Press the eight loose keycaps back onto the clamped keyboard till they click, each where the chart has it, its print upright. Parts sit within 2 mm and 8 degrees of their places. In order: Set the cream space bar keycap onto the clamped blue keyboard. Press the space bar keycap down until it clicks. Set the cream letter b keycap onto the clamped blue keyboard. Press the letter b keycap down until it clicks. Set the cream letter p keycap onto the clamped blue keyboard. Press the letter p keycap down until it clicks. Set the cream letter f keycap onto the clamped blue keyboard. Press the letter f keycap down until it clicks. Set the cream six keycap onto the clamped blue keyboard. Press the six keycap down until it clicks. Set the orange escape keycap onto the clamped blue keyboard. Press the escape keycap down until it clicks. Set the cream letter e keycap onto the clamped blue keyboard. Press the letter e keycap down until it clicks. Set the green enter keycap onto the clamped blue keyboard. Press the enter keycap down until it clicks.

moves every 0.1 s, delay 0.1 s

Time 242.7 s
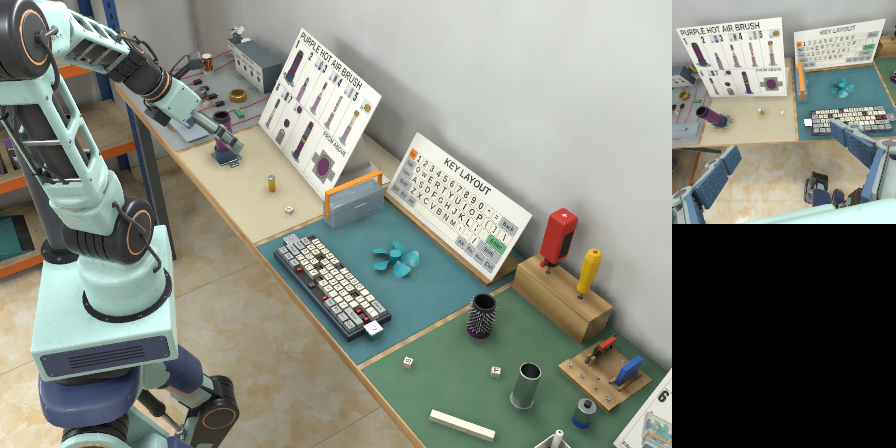C541 R444689531543581540571497430138e408588427

hold
R500496500
R501490499500500500460
R508483495500501500460
R517478490500503500460
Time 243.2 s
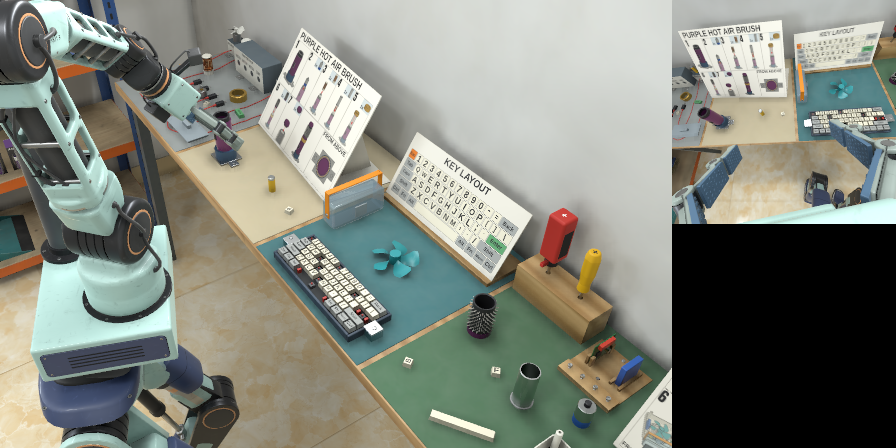C541 R444686531543581540571497430133e408588426

R529478483501506500460
R541482476501509499460
R549488471501510499460
R552493468501511499460
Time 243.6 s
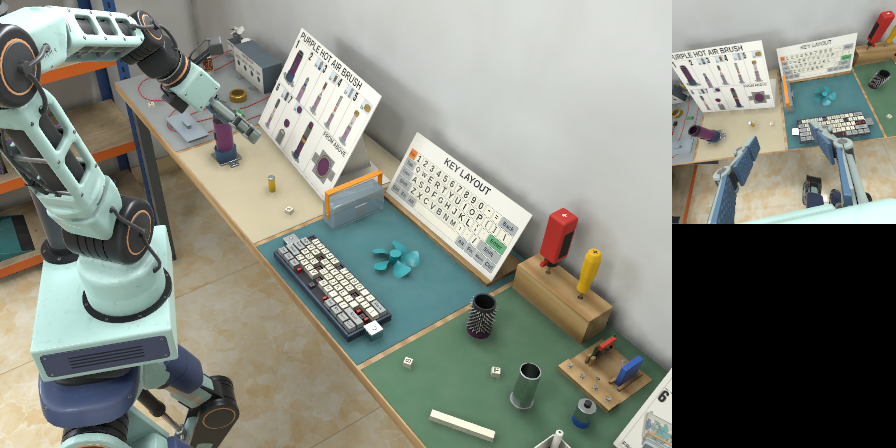C541 R459677523547581536564498423079e407591417

R552497466500511498500
R552499465500512498500
R550500464501512498500
R550501463501512498500
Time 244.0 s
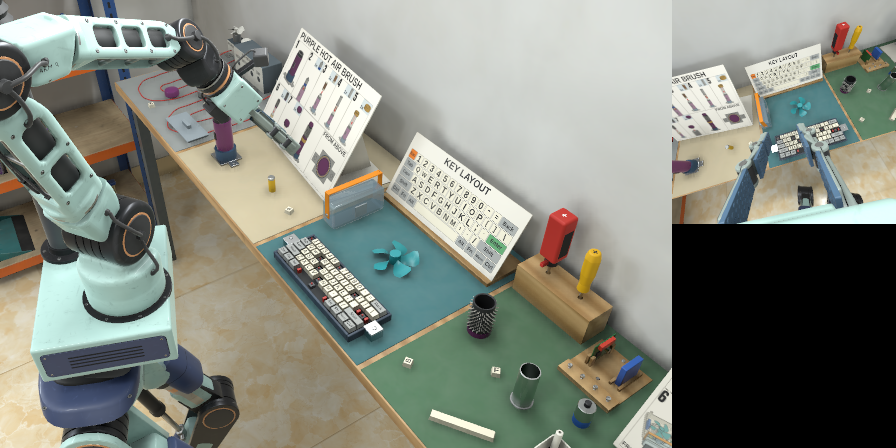C541 R482676509553580529550498414046e404592415

R549501462500512498500
R549500462500513497500
R548500460500513497500
R546500458500513498500
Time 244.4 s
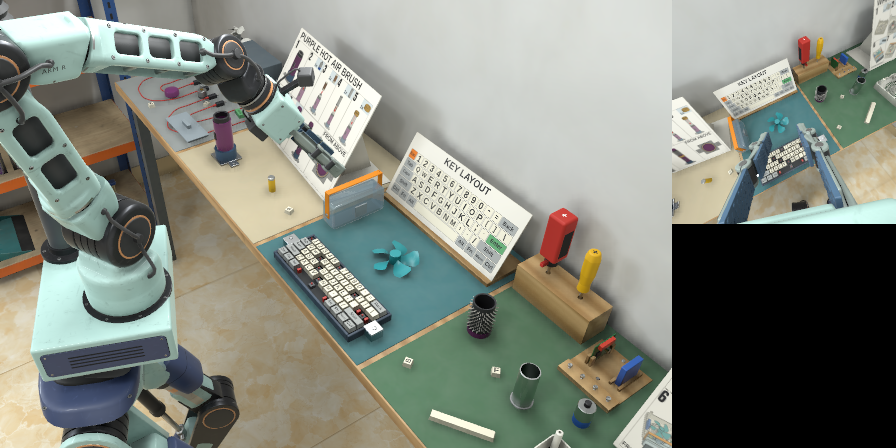C541 R503676492559578520534499406046e403591418

R545500457500513498500
R544500456500514497500
R542502456500514497500
R541505455500514497500
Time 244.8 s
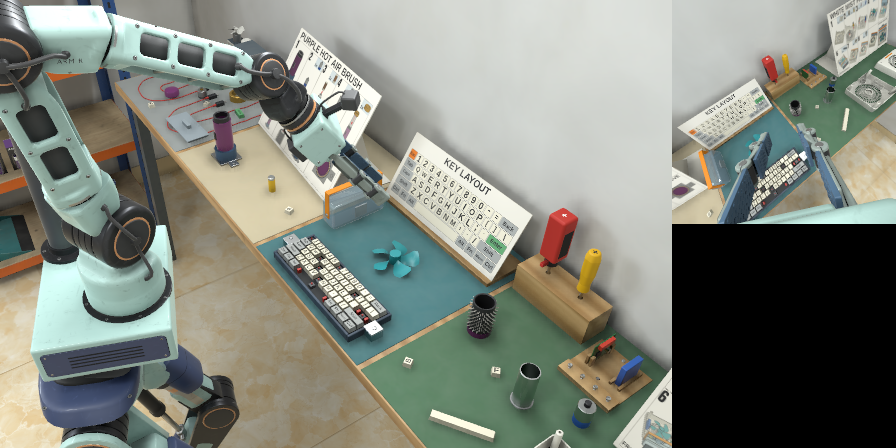C541 R523676474563577509516499401046e407588426

R540510452500514498500
R537514452500514498500
R535520453500513497500
R532526454500513497500
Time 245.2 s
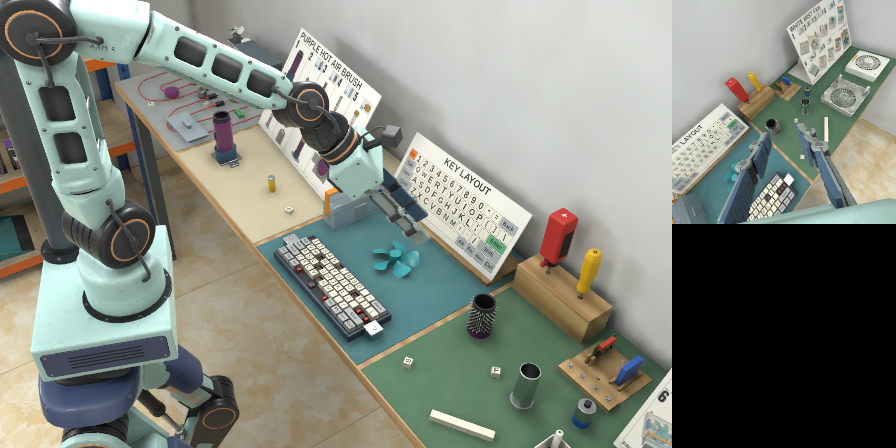C541 R539681453566575497496500400046e416586438

R529531455499512498500
R527537456499512498500
R525543458499511498500
R520548462500510498500
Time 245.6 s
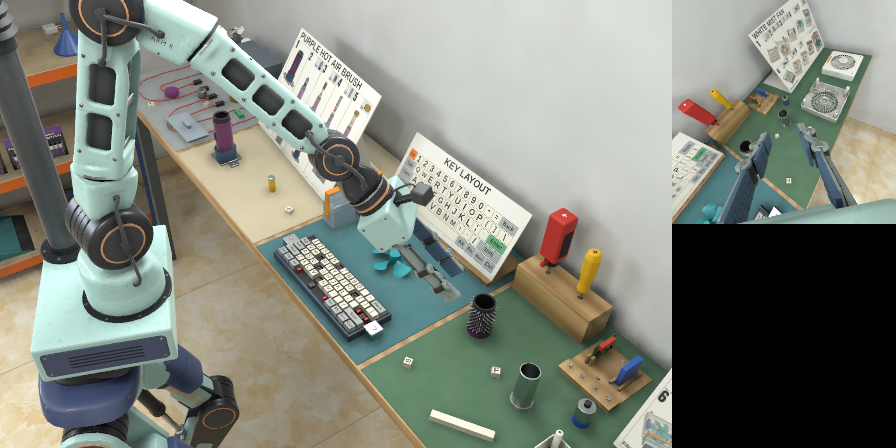C541 R551696435566574485478500403046e434588454

R515553467500508498500
R513557473500507499500
R510560479499506499500
R507562484499505499500e555542517
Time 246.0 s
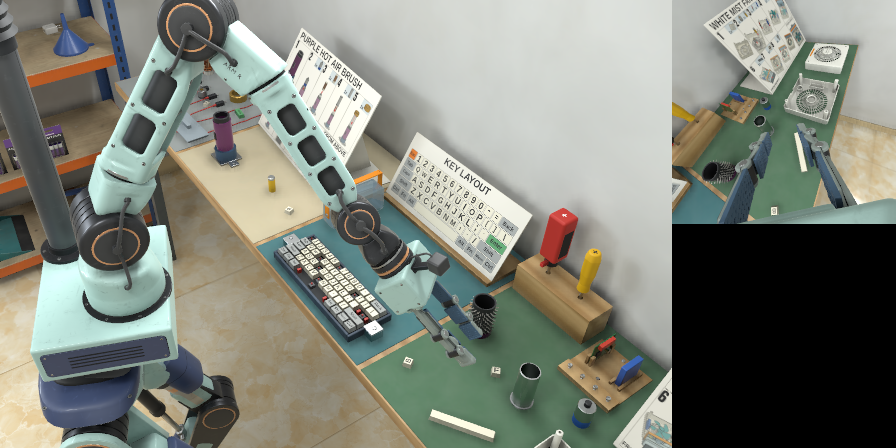C541 R558718421565573477466500406046e459598462

R505556490500503499500e546540511
R502550493e537538510
R500542497500501500500e528533509
R500531499
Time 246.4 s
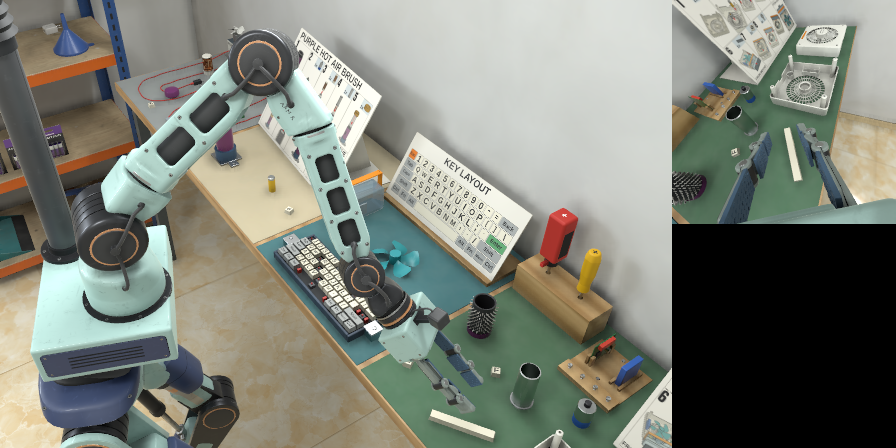C541 R560742416564572474463500407046e479615468

R500521500
R500513501
R500507501
hold
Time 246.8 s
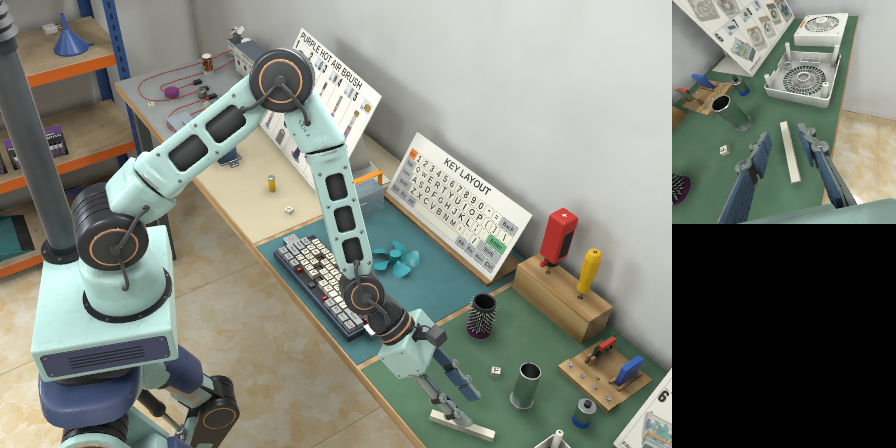C541 R560750416564572474462500407046e485624470

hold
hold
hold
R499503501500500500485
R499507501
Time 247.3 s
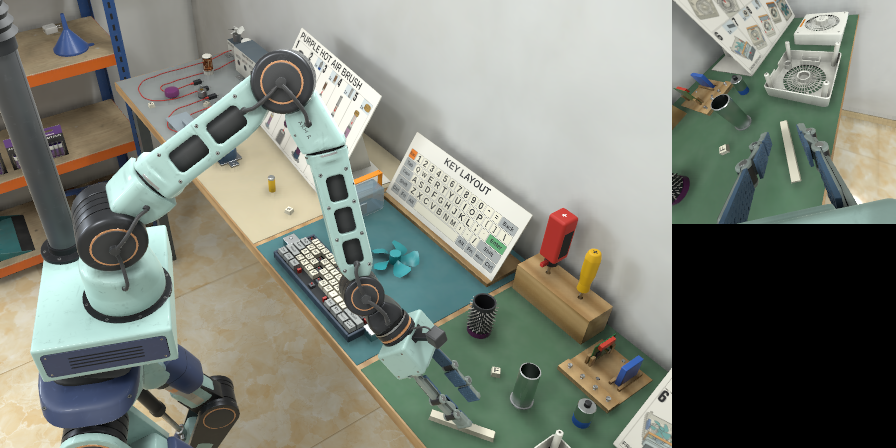C541 R560750416564572474462500407046e485624470

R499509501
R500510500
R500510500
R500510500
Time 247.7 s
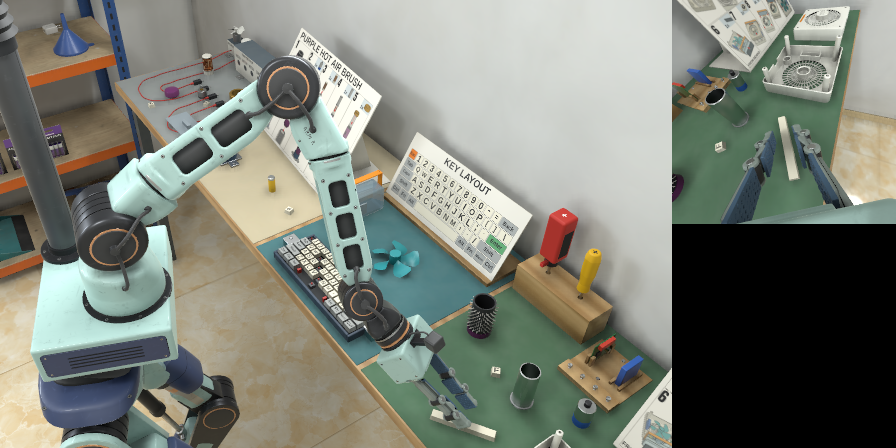C541 R560754417564572474462500407031e487627471

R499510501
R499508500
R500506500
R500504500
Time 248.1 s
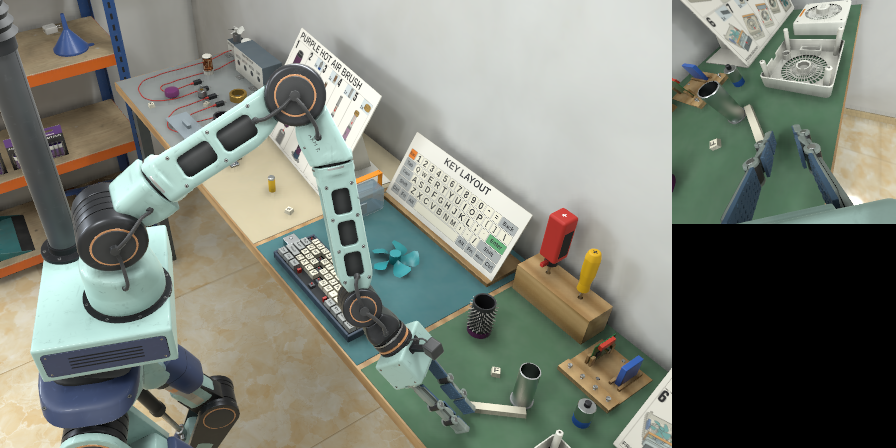C541 R559758417564572474462500407031e489631472

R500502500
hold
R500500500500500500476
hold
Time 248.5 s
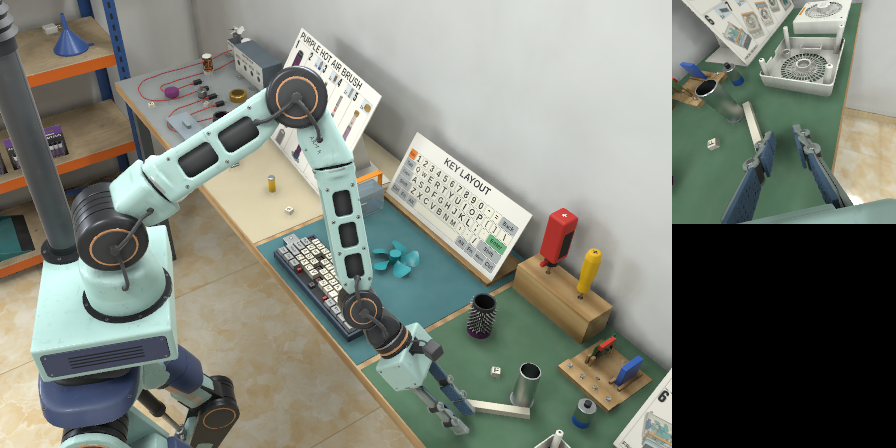C541 R559759417564572474462500407031e490632472

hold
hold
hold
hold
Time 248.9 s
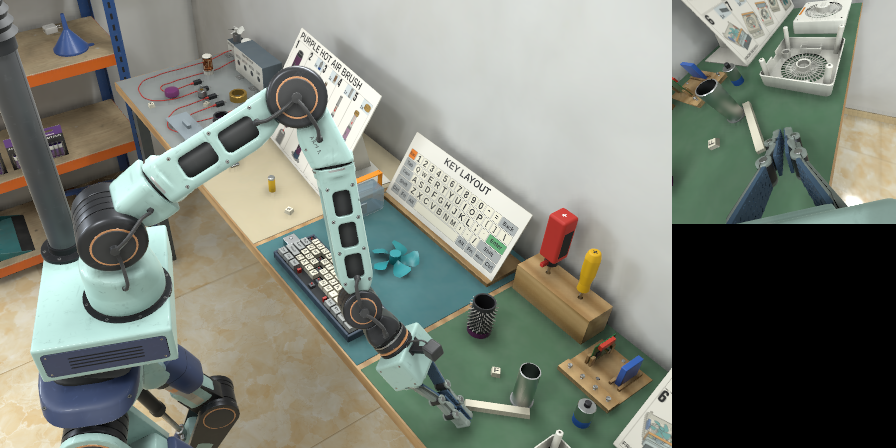C541 R559759417564572474462500407004e490632472

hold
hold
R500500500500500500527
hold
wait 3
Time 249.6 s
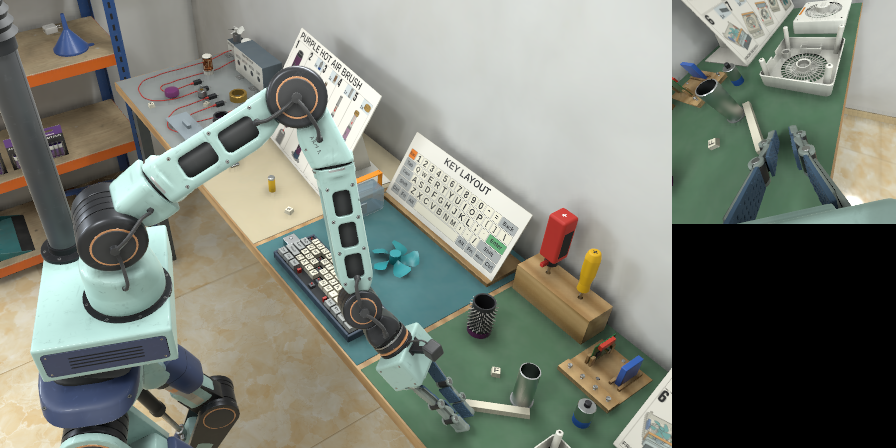C541 R559759417564572474462500407027e490632472

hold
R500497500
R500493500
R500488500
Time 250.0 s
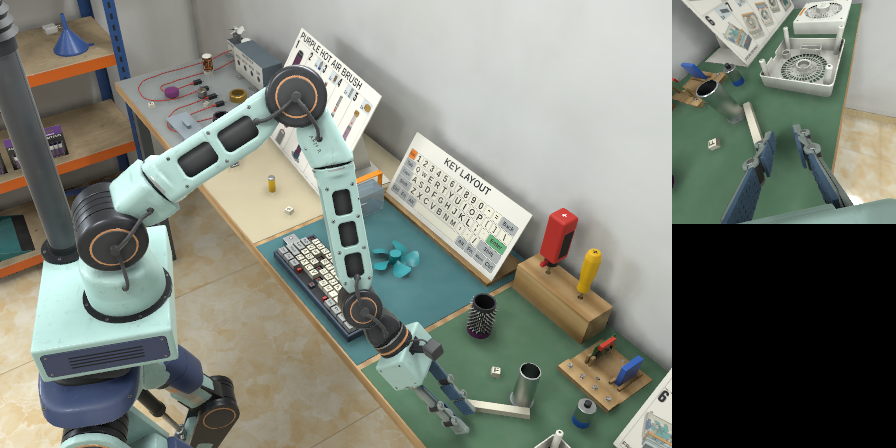C541 R559758417564572474462500407031e490632472

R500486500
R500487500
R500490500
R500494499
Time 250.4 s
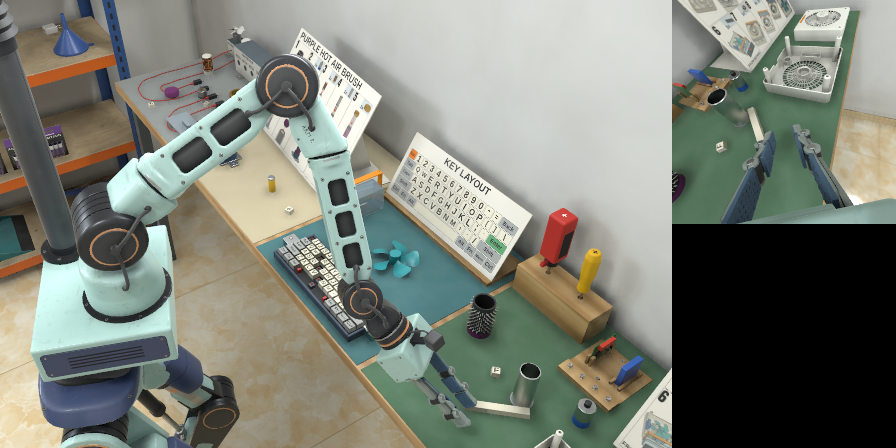C541 R559752417564572474462500407031e487627472

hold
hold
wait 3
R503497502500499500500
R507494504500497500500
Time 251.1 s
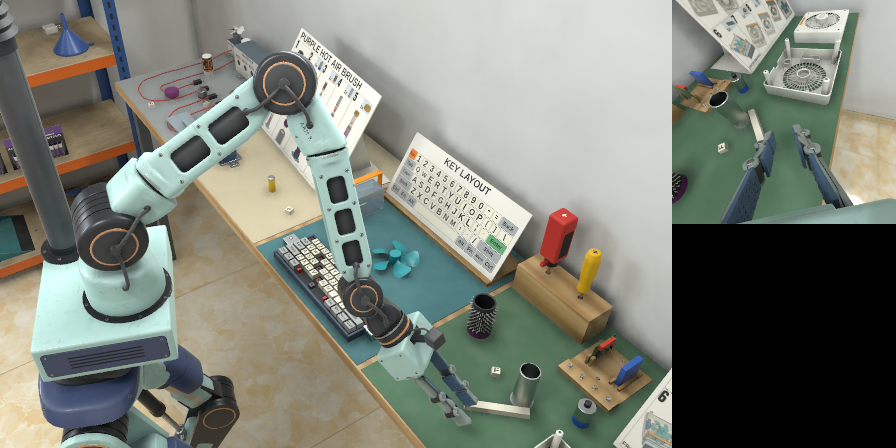C541 R559751417564572474462500407031e486626471

R514495507500494500500
R522497510500492500500e503498486
R526499513500490500500e505500483
R527499513500489500500
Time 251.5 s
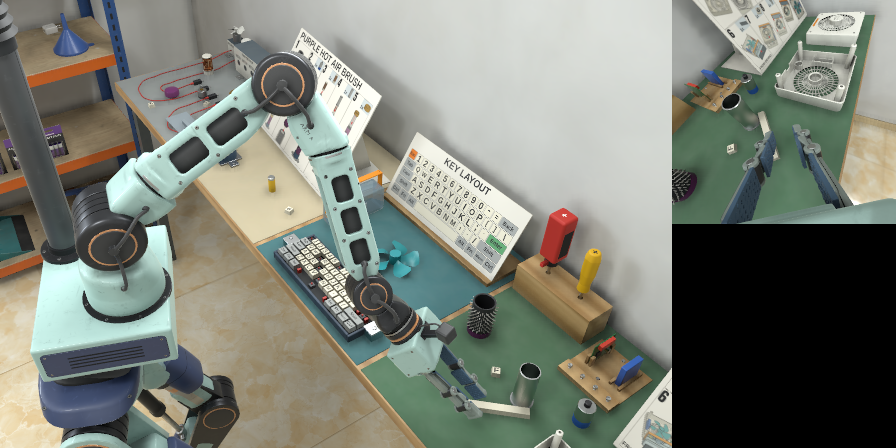C541 R565750420566572479470500405031e486624468

R522501511500491500500
R517502508500493499500
R510504505
R504504502501498500500
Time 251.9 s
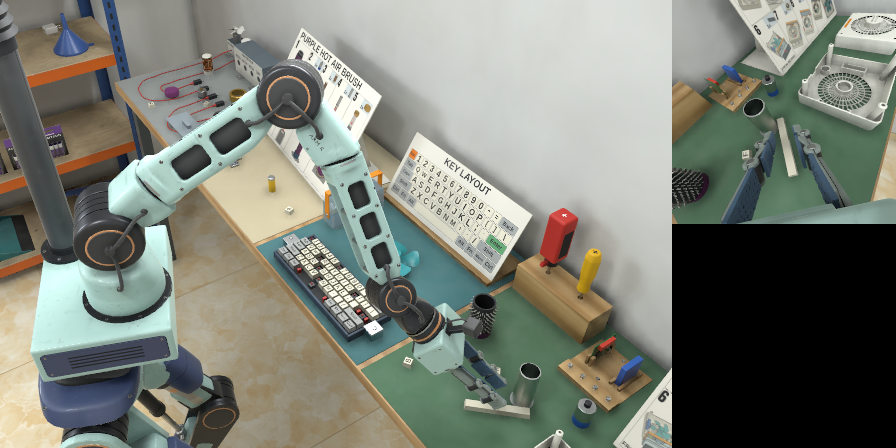C541 R575750425568572488483500401031e489626463

R501503501
hold
hold
hold
hold
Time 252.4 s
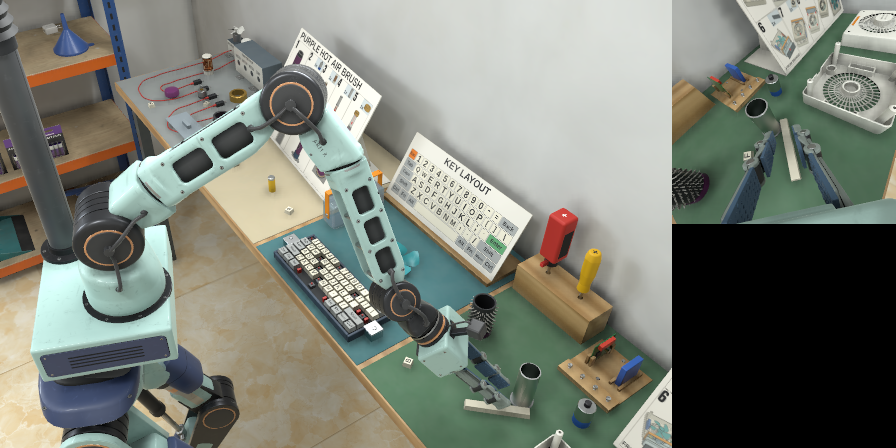C541 R576751425569572490485500401031e490627461

R500503500
R500507500499500500500
R500510500
R500511500
R501511500
